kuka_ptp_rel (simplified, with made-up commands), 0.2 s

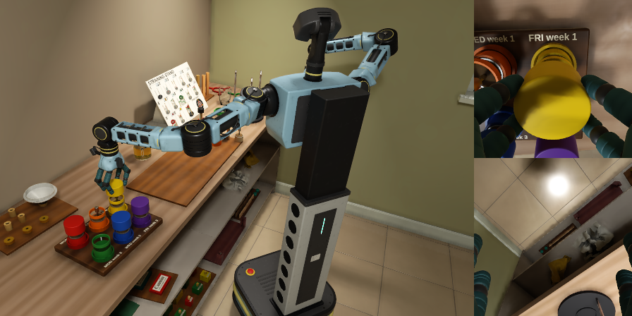R joints -23 127 28 121 120 -74 -47, 394 -263 284, 0 0 -100, 0 100 0, 112, tips 19 -66 131, 19 66 131, -19 66 131, -19 -66 131. L joints 107 121 -105 73 -99 88 -103, 145 727 146, 0 0 -100, 57 -82 0, 44, tips 19 29 130, 19 -31 131, -19 -30 131, -19 30 131. Torso joints 738. Base. Camera -990 841 927, 76 -40 -51, -43 -90 6

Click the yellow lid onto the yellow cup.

L: PTP_REL {A1 0.36, A2 0.14, A3 -1.81, A4 -0.03, A5 0.23, A6 -1.50, A7 0.11}
L: GRIP(29.2)
